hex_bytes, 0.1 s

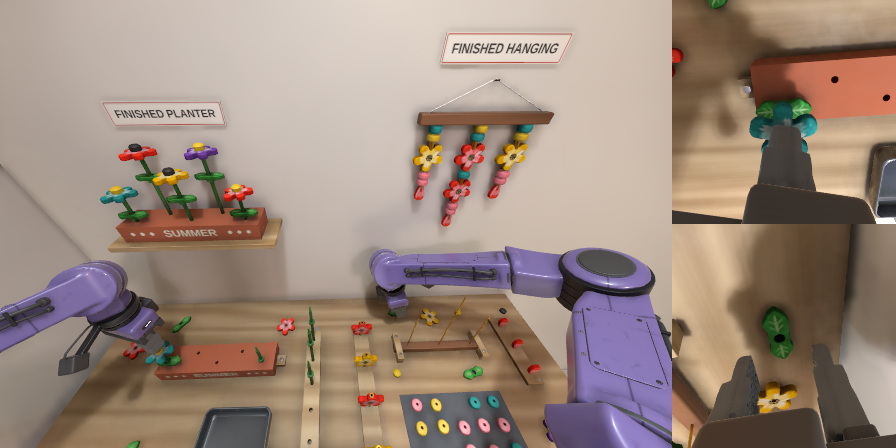R 186 595 385, 31 94 14, -9 -12 99, 42. L -402 512 233, 0 100 1, 97 0 -22, 0. Base. Camera 643, 0 60 80, 100 0 0

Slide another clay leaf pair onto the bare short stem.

8008008008008008008E27FC7FD807800800800FFF800800800
